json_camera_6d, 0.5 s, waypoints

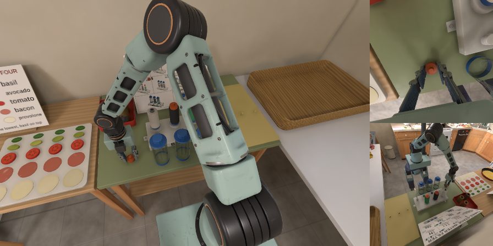R -243 150 762, 0 63 78, 97 -20 15, 35. Base. Head -15 52. Camera 714, 0 -62 -78
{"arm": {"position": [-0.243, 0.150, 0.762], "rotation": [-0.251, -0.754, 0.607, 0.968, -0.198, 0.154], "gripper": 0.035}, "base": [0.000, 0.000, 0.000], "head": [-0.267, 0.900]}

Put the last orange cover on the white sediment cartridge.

{"arm": {"position": [-0.237, 0.075, 0.697], "rotation": [-0.249, -0.755, 0.606, 0.968, -0.196, 0.154], "gripper": 0.024}, "base": [0.000, 0.000, 0.000], "head": [-0.266, 0.899]}
